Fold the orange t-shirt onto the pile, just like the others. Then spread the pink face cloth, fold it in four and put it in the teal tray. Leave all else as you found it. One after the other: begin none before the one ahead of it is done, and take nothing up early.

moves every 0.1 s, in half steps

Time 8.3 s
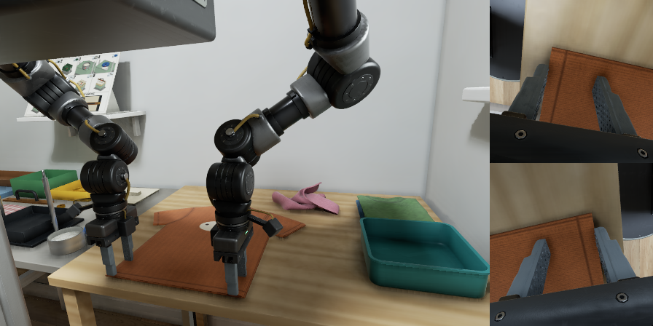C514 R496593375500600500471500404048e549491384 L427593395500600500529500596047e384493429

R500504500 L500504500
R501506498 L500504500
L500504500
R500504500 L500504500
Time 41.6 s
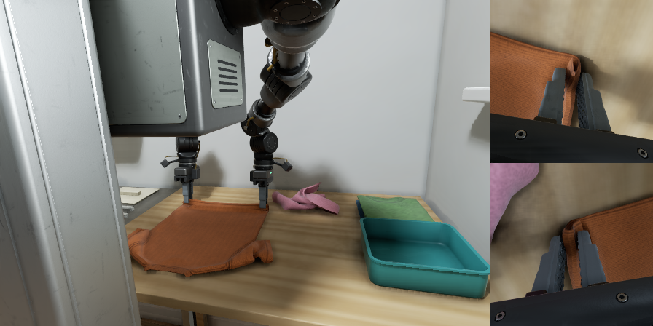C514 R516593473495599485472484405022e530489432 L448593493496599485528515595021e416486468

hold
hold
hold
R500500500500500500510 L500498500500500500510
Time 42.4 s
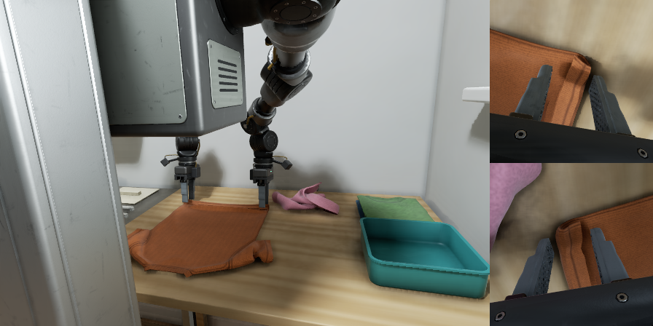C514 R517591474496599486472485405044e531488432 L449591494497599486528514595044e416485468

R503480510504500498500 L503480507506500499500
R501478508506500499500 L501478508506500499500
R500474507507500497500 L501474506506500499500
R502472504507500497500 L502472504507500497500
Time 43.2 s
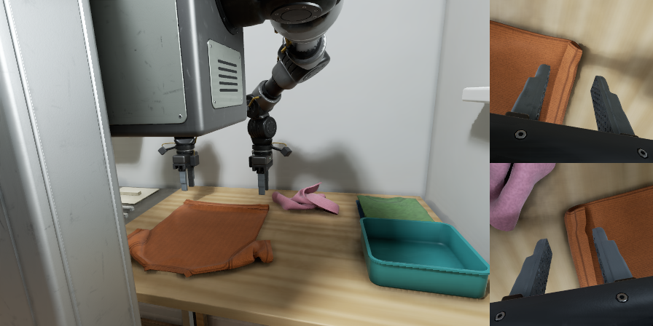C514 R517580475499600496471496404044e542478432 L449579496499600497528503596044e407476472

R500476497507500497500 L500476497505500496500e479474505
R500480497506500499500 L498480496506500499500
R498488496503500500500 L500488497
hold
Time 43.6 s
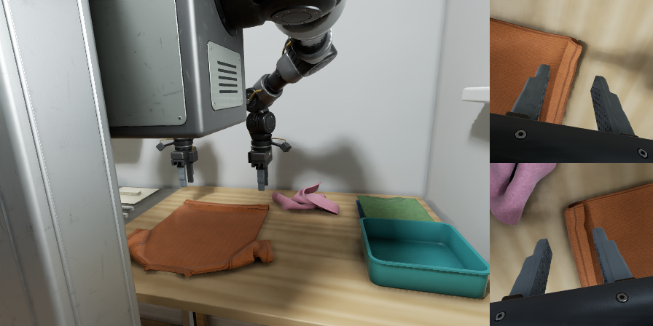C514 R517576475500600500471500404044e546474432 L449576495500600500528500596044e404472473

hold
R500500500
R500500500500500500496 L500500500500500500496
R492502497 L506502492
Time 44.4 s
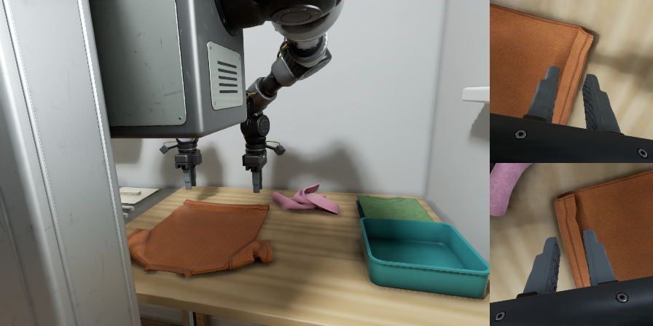C514 R511579474500600499471500404026e543476432 L453578491500600500528500596026e406473472

R471518492502500501492 L521516478501500498492
R474520491 L518520478
R477520491500500500492 L515522479500502500492
R483524490 L511524481
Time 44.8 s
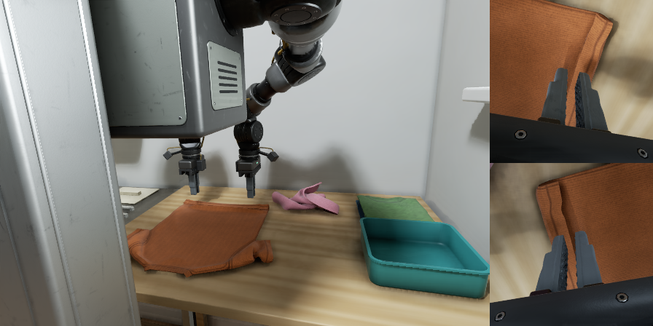C514 R506583472500600500471500404010e539480432 L457583486500600500529500596010e409477471

R488526489 L506524485
R493526490 L502526487
R495526489500500500496 L498526489500500500496
R497526490 L497526490
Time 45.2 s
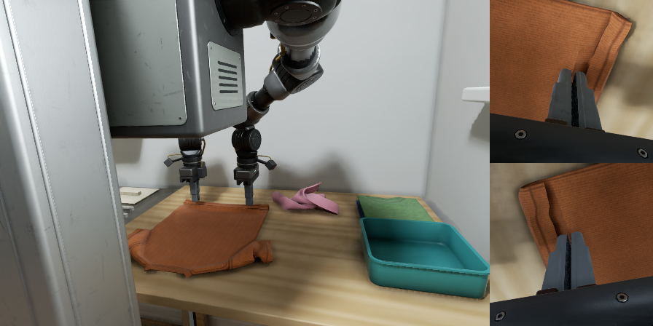C514 R504589470500600500471500404002e538484432 L457589484500600500529500596003e410481470

R497524493502500501495 L499526492500500500495
R497524493 L500526493
R499522494 L499522494
R502514501 L500514500
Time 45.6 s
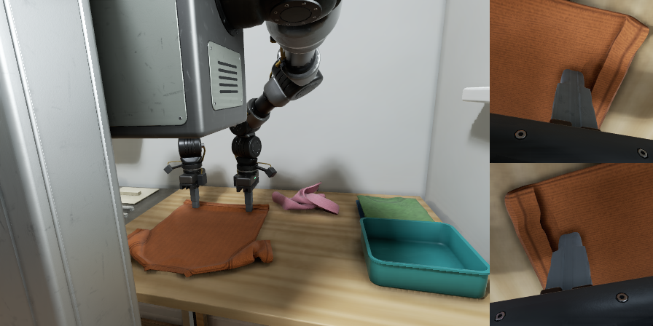C514 R504594469499600500471500404000e537488431 L457594482500600500529500596000e411486469

R501506508 L503504510
R504502512 L504500512
R504500512 L504500512
R505498513 L504500512e511494498
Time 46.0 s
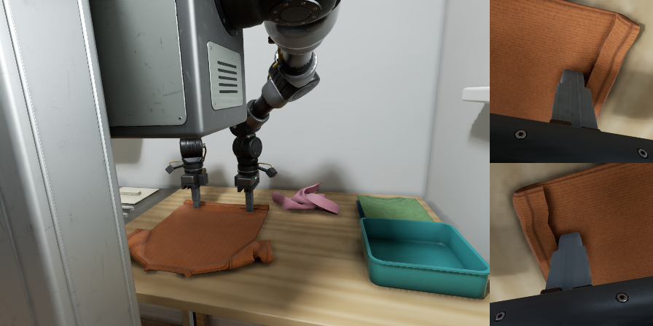C514 R505594471499600500471500404000e535489431 L458594485500600500529500596000e412486469

R505498511 L504498512
R505496511 L504496512
R502494511 L505494511
R504492512 L504492512
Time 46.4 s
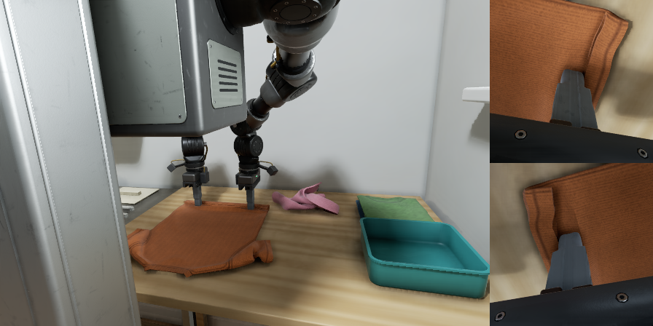C514 R505594474499600500471500404000e534489431 L459593488500600500529500596000e414485469

R504494512 L504494512
R504494512 L504494512
R502492511 L502492511
R505492511 L503492510
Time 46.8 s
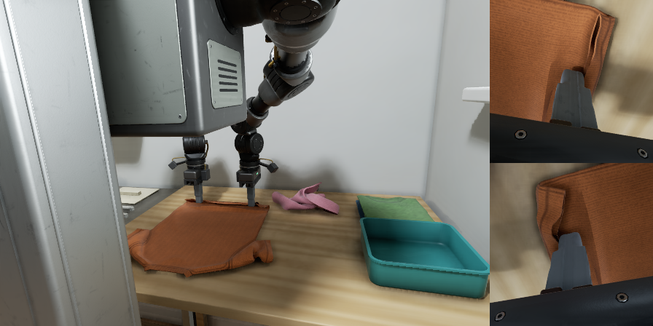C514 R506592476499600500471500404000e532488432 L459592490500600500529500596000e416484469

R505494511 L505494511
R504496512 L504496512
R504496512 L504498512
R504498512 L504498512
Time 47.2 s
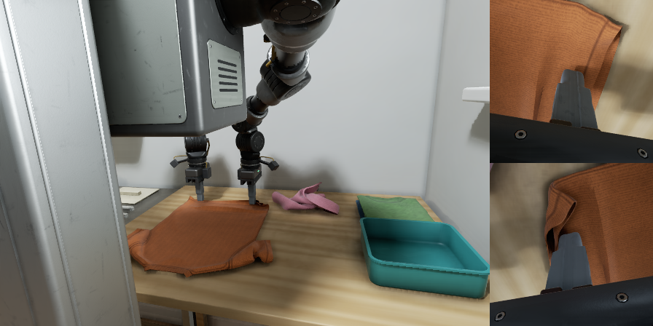C514 R507591479499600500471500404000e530488432 L460591493500600500529500596000e417484468

R504500512 L505500511
R504500512 L504500512
R504500512 L504500512
R504500512 L504500512
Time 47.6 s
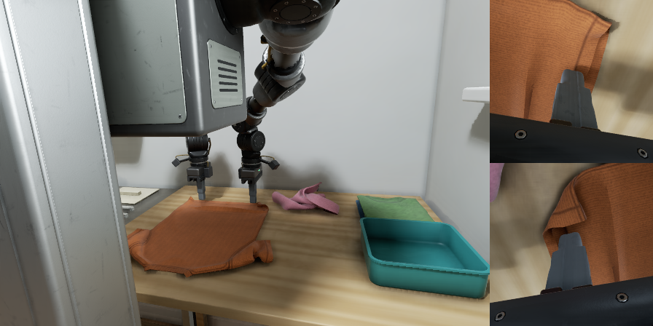C514 R508591482499600500471500404000e527489432 L461591496500600500529500596000e420485467

R504502512 L504502512
R504504512 L504504512
R502506511 L504504512
R503508510 L503506510
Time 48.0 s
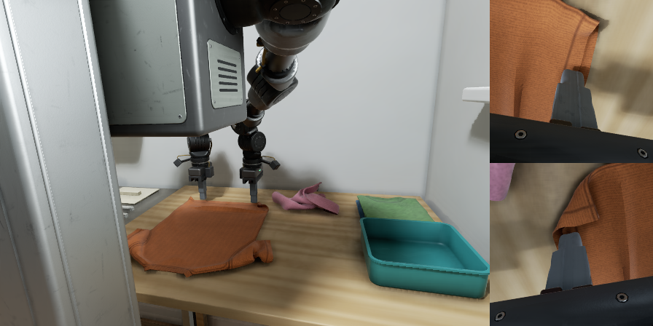C514 R509592485499600500471500404000e522491432 L462592499500600500529500596000e423486466

R501508508 L504508508
R503510507 L503510507
R501512506 L501512506
R502508504 L500510503
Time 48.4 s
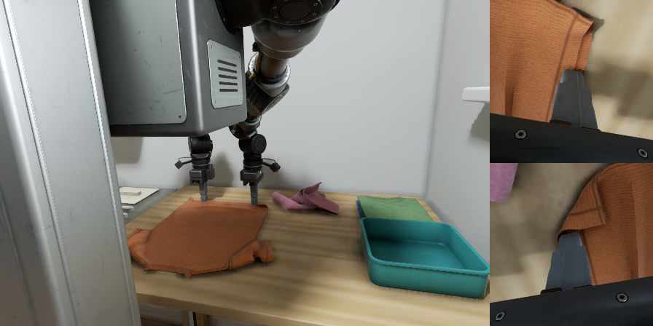C514 R509595486499600500471500404000e516495430 L462595500500600500529500596000e425489465

hold
hold
hold
R496498492498498499500 L495482494500504500500
R490494486500494497500 L488468489500508500510
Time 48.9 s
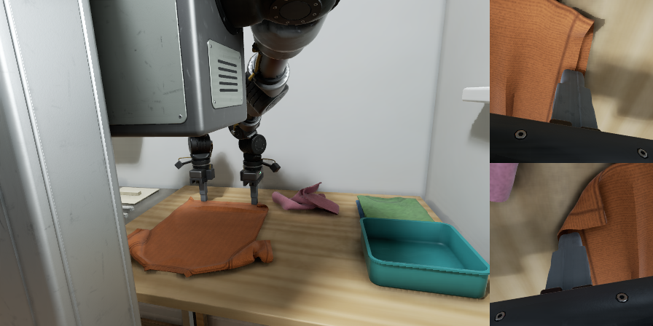C514 R509595485500600500472500404000e516495430 L462593499500600500530500595000e424488465

R489490485501492498500 L486462488500508500507
R489488485500492500500 L486462485500510500500
R488490482500492500500 L486464482500512500500
R491492481500490500500 L484470481500512500500
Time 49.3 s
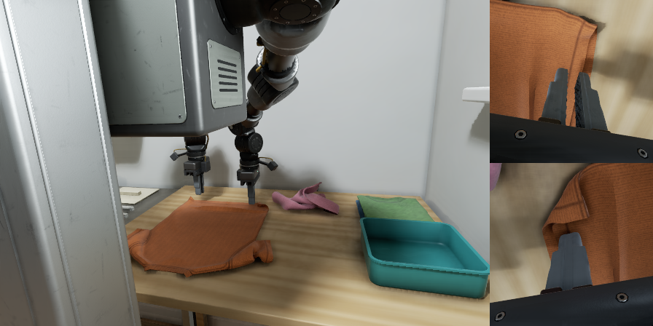C514 R506593482501600500478500403000e523490432 L459585496500600501538499593010e416480469

R492496480500490500500 L482478480498514499500
R494500481500490500500 L481482479498516499505
R496500482499490502500 L480484476500518500500
R497500483499490502500 L480484473499520502504
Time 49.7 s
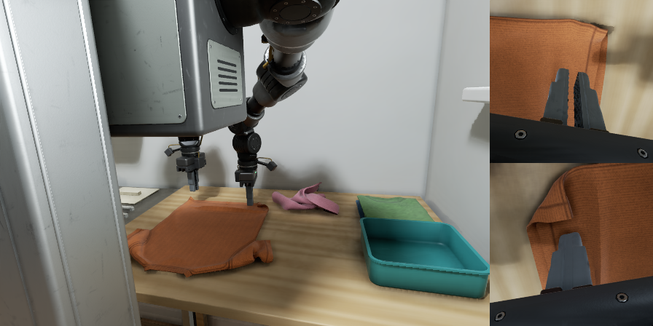C514 R505592478501600500485500401000e528488432 L455581492501600501548499587008e409475472

R497502483500490500500 L476486471499520502500
R499504484500490500500 L476486471500520500500
R499504487500490500500 L474486467500522500500
R501506488500492500500 L474486467500522500504
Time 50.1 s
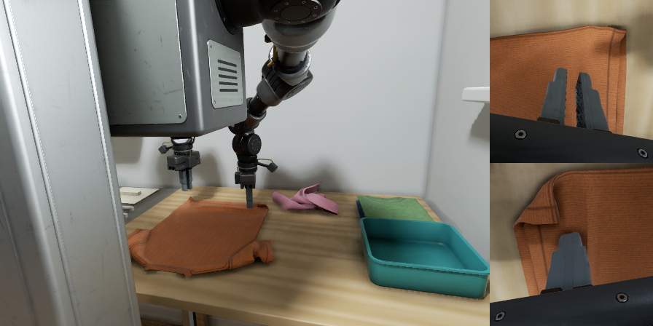C514 R505593475501600500493500400000e531488432 L449578485500600500562499579011e402471473

R503506490500494500500 L474488467500522500500
R503506492500494500500 L472490463497522500500
R506504499 L472490463499524502500
R510502503 L472490463500524500505e466500500
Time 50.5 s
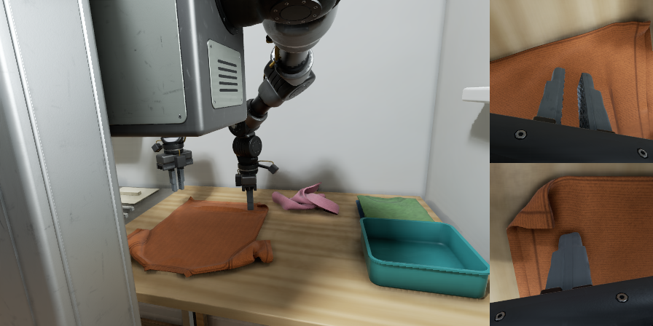C514 R505594473501600500497500400000e533488432 L443575477500600500575500566015e395467473

R513502506 L473492461500524500500e464506499
R513500506 L472494460500524500503e471496499
R511498505 L473494461500524500500e478490499
R513498506 L475496460500524500500e477498498
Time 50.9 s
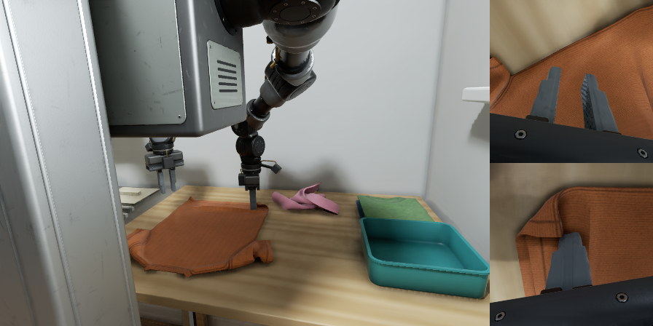C514 R508594475501600500497500400000e533488432 L437574469501600501586499551023e389467473

R513498506 L476498461499524502500e484500498
R511496505 L478500462499524502503
R511494505 L478502462498524499500
R511492505 L479502463498524499500
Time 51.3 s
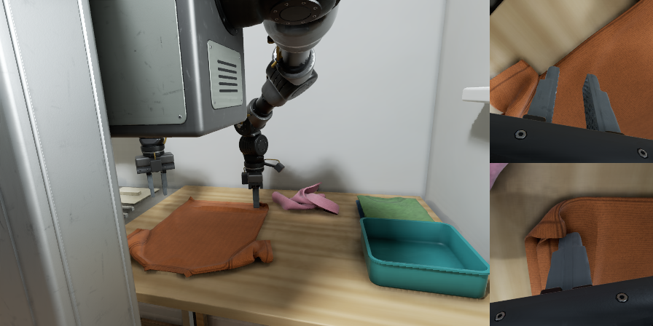C514 R511593476501600500497500400000e534488432 L432574460501600500594499534026e385467473

R509492504 L479502463500524500500e482512497
R511494505 L479504463500524500500e482522494
R511494505 L481506464500524500500e486520495
R510492507 L480506466500524500503e488514496
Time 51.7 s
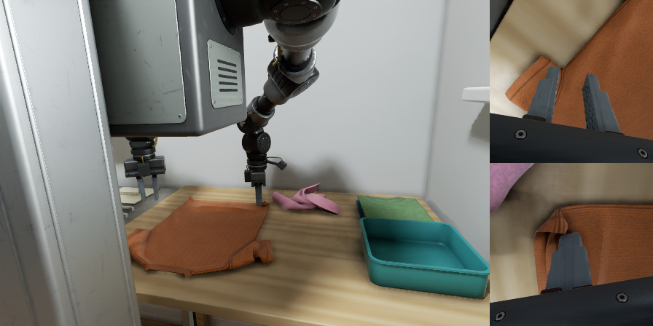C514 R513592477501600500497500400000e535487432 L428574452501600500599499516026e381470472

R511492505 L482506467500522500500
R513494506 L484508467500522500504
R511496505 L484510467500522500500
R511498505 L484510467500520500500
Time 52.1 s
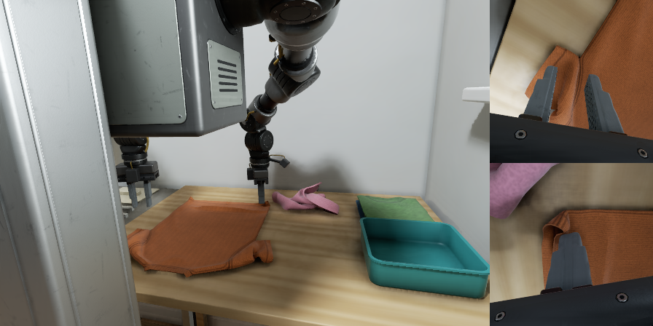C514 R515591479500600500497500400000e536486432 L424576445501600500600499499030e379473471

R513498506 L483510468500520500500
R511500508 L485510470500520500500e493522495
R511502508 L486512471500518500500e496524495
R513504506 L488512472500518500503e499524494
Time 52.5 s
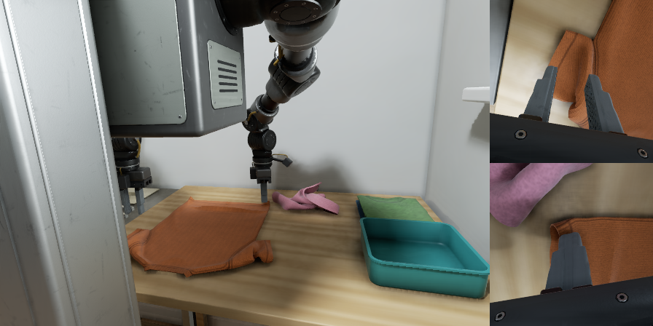C514 R518591480500600500497500400000e535486432 L421579438501600500599499484030e378478470

R511504505 L489512475499518502500e498522496
R509504504 L489512475500516500500e496526492
R507506505 L490512476500514500500e493528493
R505510503 L492512477500514500500
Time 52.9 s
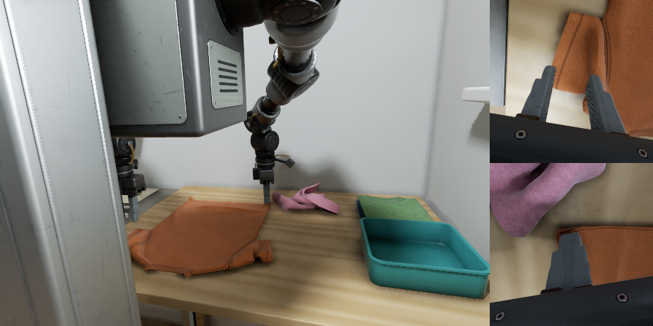C514 R520592481500600500497500400000e535488432 L418581433500600500596500472033e377483469

R503512502 L491510479500514500500
R503514502 L492510480500512500500
L496506488500508500500
R502502501
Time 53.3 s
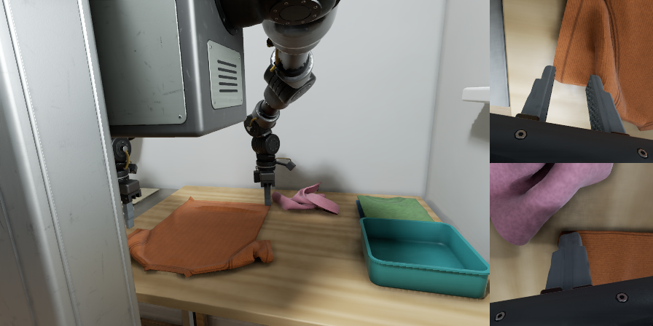C514 R521594482500600500497500400000e533490431 L417583429500600500593500463033e377487468

hold
hold
L500508500
L498516499
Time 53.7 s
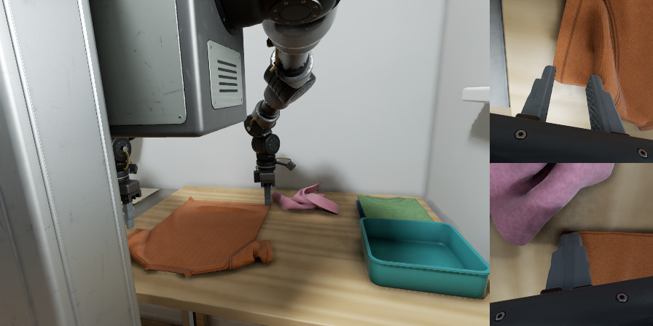C514 R521594482501600500497500400000e533490431 L417584429500600500593500463033e377487468

L498522496
L498524496500498500500
L500524497
L501524496502498501500
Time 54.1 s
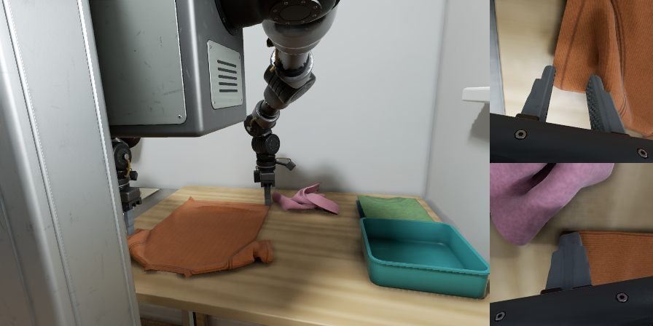C514 R521594482501600500497500400000e533490431 L416589428500600500593500464033e376492467

L500522497
L500518497
Le489516492
hold
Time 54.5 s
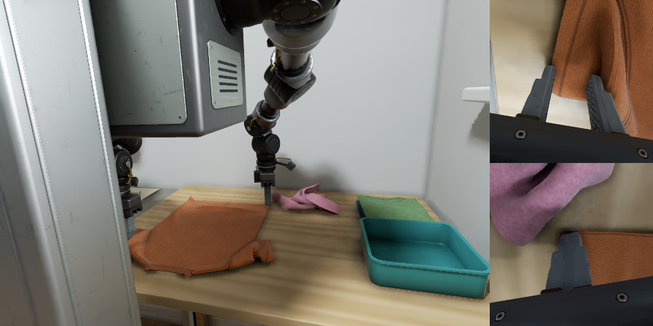C514 R521594482501600500497500400000e533490431 L417593428500600501594500465033e375496465

L498500499
hold
hold
L500502500
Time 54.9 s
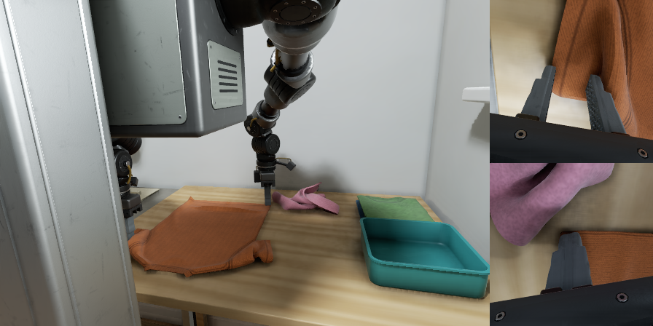C514 R521594482501600500497500400000e533490431 L416593428500600501593500465033e375496465

L500504500
L500504500
L500504500
L500504500
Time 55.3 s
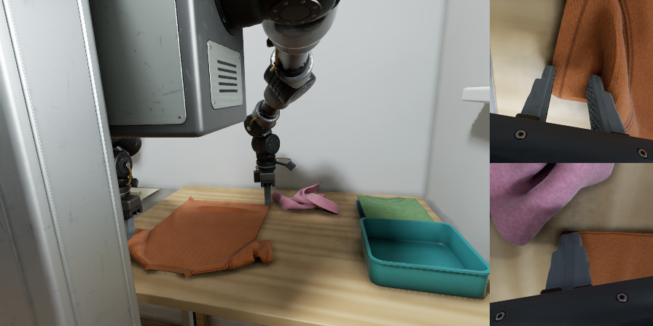C514 R521594482501600500497500400000e533490431 L416594428500600501593500465033e374497465

L500504500
L500504500
L501504498
L501504498
